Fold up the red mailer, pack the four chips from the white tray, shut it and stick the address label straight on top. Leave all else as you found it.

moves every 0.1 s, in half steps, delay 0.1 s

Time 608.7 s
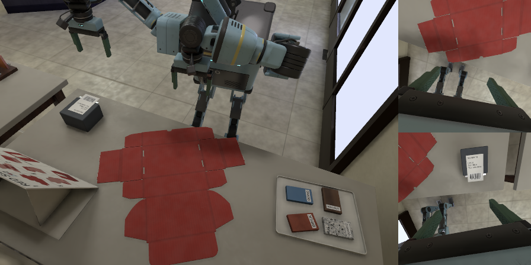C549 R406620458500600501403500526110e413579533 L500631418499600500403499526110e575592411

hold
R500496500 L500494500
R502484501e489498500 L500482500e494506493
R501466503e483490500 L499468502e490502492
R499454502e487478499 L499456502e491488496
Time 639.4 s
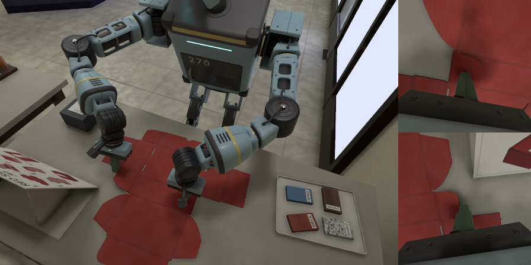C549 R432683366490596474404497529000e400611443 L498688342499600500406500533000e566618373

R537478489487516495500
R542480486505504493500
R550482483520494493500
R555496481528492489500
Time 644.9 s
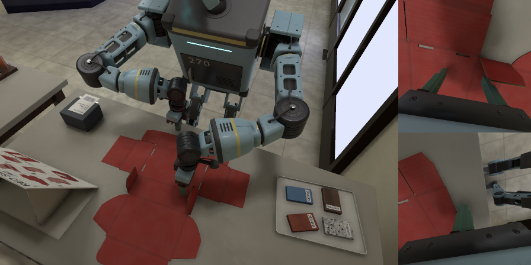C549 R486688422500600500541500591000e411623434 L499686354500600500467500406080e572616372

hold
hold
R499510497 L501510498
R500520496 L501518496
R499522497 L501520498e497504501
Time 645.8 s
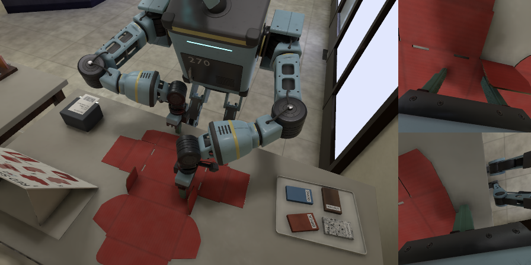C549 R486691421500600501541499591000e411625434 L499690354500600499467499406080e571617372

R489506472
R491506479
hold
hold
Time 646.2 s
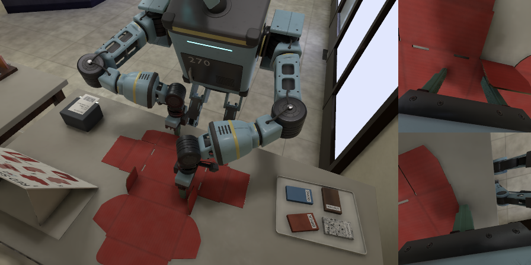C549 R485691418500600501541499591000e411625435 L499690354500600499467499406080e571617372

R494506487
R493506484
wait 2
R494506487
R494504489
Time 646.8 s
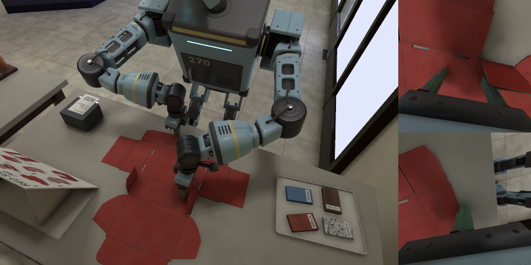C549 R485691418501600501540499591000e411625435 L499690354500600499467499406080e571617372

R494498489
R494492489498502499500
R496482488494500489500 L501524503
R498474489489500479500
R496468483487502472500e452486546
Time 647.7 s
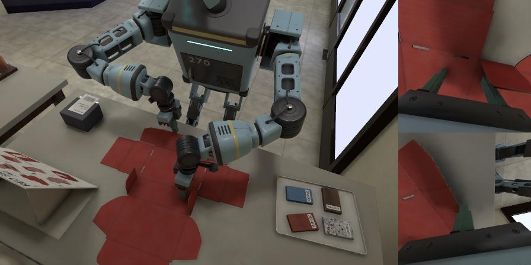C549 R483683415523597493539497592000e399622446 L498690353500600499468499405080e570617373

R487472461487484489500
R485470451493494497500
R482472441500506504500
R480486434502508507500
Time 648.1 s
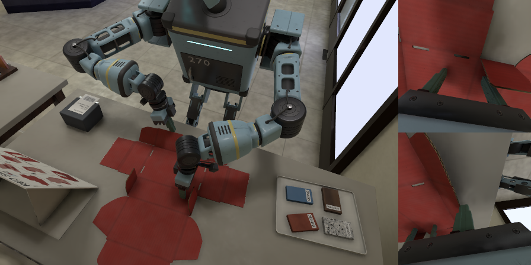C549 R481676410533594490530500595000e395619450 L498690353500600499468499405079e570617373

R477506431501504509500
R477520433502502507500e519496473
R478522440502502505500
R480530447500500504500
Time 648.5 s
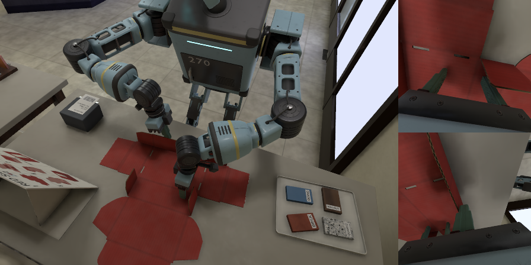C549 R477675397528596491533499595000e399616444 L498690353500600499468499405079e570617372

R481540454
R485548466
R490548477
R492548486
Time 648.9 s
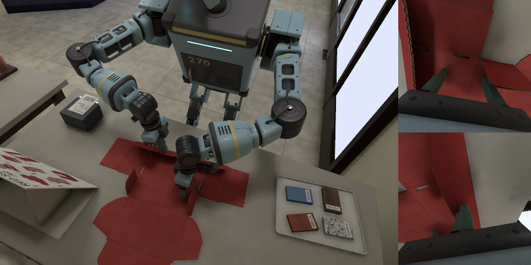C549 R474681388526596491532500595000e402619442 L498690353500600499468499405079e570617372

R494554489
R495554492
R495554496
R495552496
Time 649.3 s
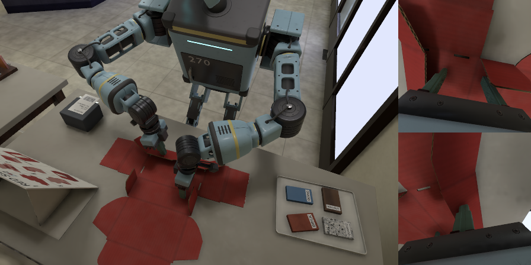C549 R474683386526596490532501595000e403620441 L498690353500600499468499405079e570617373

hold
hold
hold
hold
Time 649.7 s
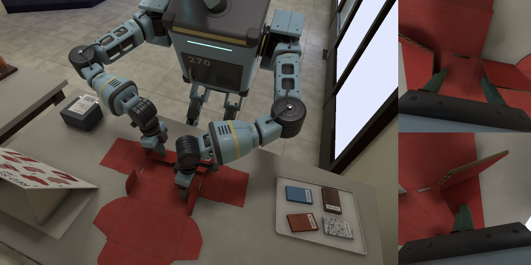C549 R473686385526596490533501595000e403621441 L498690353499600499468499405079e570617372

hold
hold
hold
hold
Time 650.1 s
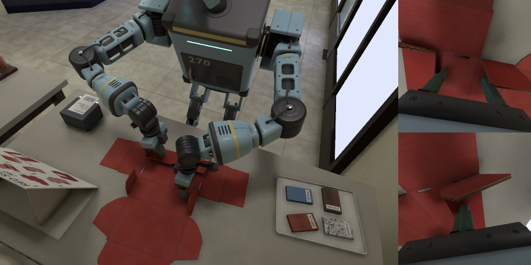C549 R473686385526596490533501595000e403621441 L498690353500600499468499405079e570617372

hold
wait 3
R502504511
R505480521
R510464534503500503500
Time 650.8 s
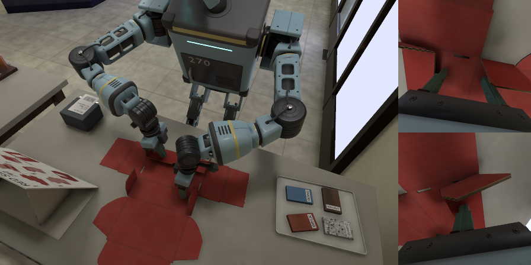C549 R473685386526596490533501595000e403621441 L498690353500600499468499405079e570617372

R514458546503500508500 L503522503
R519468557507500516500e505470487 L503512503
R520482564510500523500e516468474 L504502506
R511496577512500530500 L506490511
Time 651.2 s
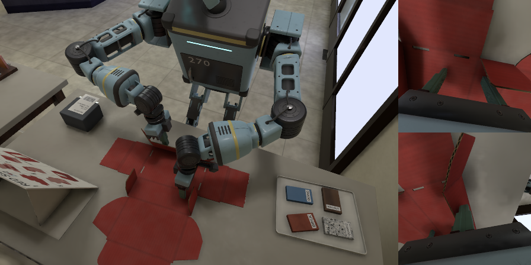C549 R476678395520598493533501594000e402616441 L498690353500600499467499405079e571617372

R496506588514500531540 L508480518
R480514591520500514540 L512482541
R472516583526500499540 L518492563
R470512559519500495540 L522498575
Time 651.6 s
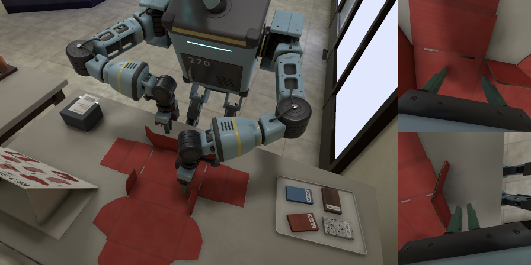C549 R476678413502600503533496594020e404613438 L500687358500600500467499406080e574615372

R477506532508500497531 L522500571
R480504518 L513510544
R479504515 L505520515
R477504515 L499520502
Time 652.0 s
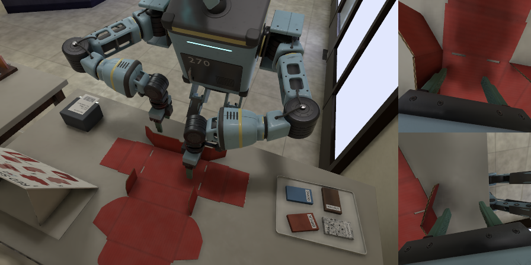C549 R470679422504599511533488594066e398615445 L504687372500600499467499406080e579616371

R480504514 L498516499
R489502511 L500518500
L502518501
L502518501
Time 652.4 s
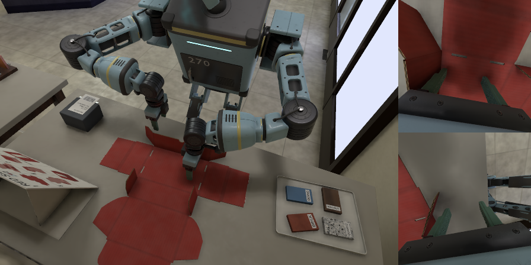C549 R467680425505599511533488594066e395614449 L504690372500600499467499406080e578617372

hold
hold
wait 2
R498502495
hold
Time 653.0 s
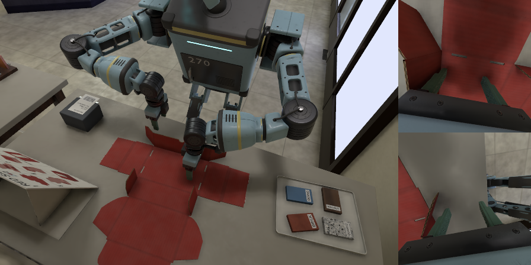C549 R467680425504599511533488594066e395615449 L504690372500600499467499406080e578617372

hold
hold
R467500485497496503500e487486516
R439500470492494505500e476480534
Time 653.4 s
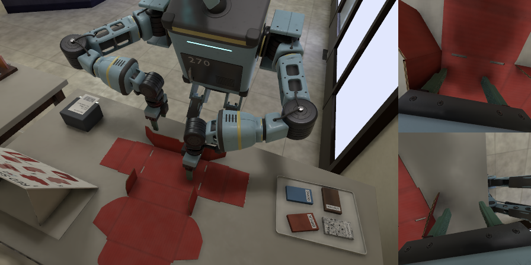C549 R466680424504599511532488594066e395615449 L504690372500600499467499406080e578617372

R437500458488496504500
R454502454488498504500
R470502445490500505500
R483500440492500503500
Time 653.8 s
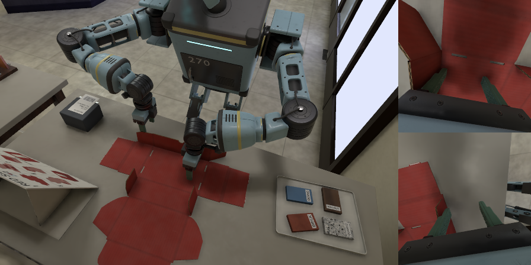C549 R454680415501600503530497595065e391612455 L504690372500600499467499406080e578617372

R500500440496500500500
R516500442
R531502448
R542500458e534496451
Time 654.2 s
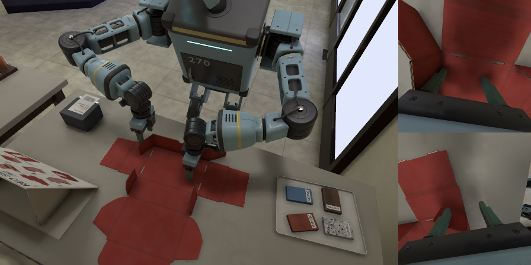C549 R455680403500600500530500595065e394612450 L504690372500600499467499406080e578617372

R551500473
R556500483500500500460
R547502488500500500460
R537502493500500500460
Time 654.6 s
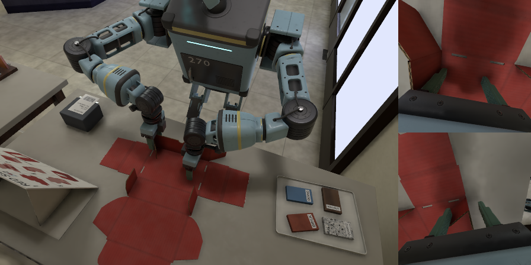C549 R466680398500600501530500595055e402612440 L504690372500600499467499406080e578617372

R524502494500500500460
R516500493
R508500495
R504500495
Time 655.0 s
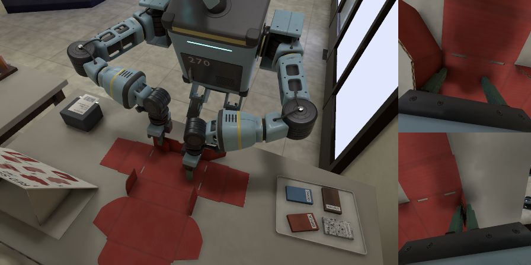C549 R470680397499600501530500595009e406613436 L504690372500600499467499406080e578617372

hold
hold
hold
R501500498500500500500
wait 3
R501500498500500500500
hold
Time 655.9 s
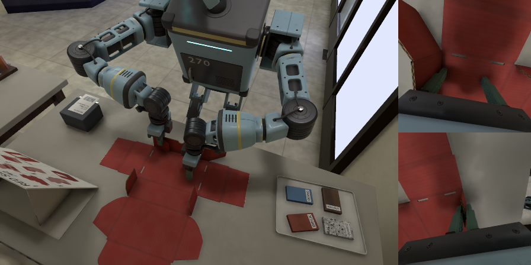C549 R470680397499600500530500595009e406613436 L504690372500600499467499406080e578617372

hold
hold
R501500498500500500521
hold
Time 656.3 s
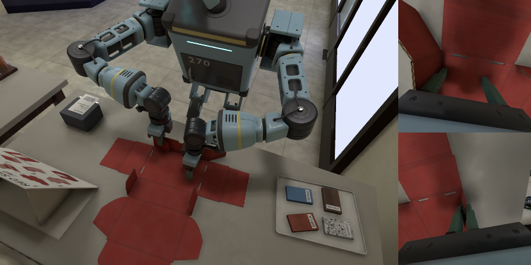C549 R470680397499600500531501595010e406613436 L504690372500600499467499406080e578617372

hold
R498502499
R496498499503500499500
R494486498
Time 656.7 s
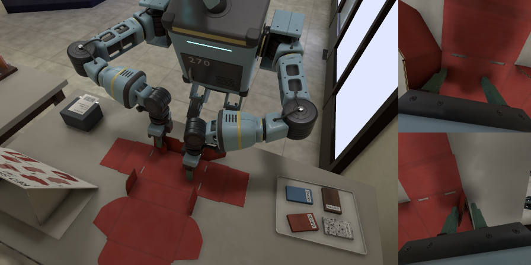C549 R471680397499600500531501595030e406613436 L504690372500600499467499406080e578617372

R493468497501500498500
R491452496
R490446492500496500526 L502514501
R487460489499482502500 L501496498
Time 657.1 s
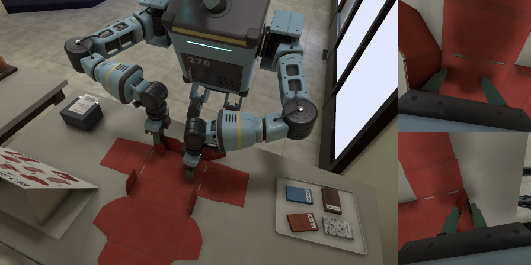C549 R469672397500600500530500595030e405610437 L504690372500600499467499406080e578617372

R482480486499468504500 L505474491502500501486
R480488486498464506500 L528448479502500501500
R482490486498464506500 L555436470503500499500
R482490485498462506500 L570434465505498498500
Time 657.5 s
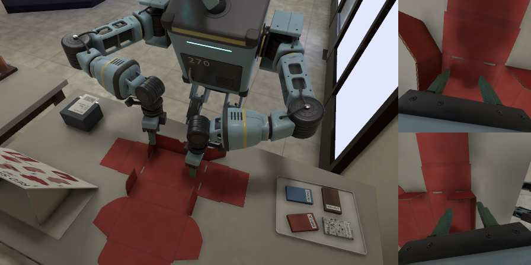C549 R465667394497600498508502600056e404606437 L508682369500600500467500406066e581615371

R483492483498462506500 L567436470505498498500
R483494483498462506500 L565442493505500498500
R484496481498462506500 L560452523505500498500
R485498479498464506500 L548474559505498498500
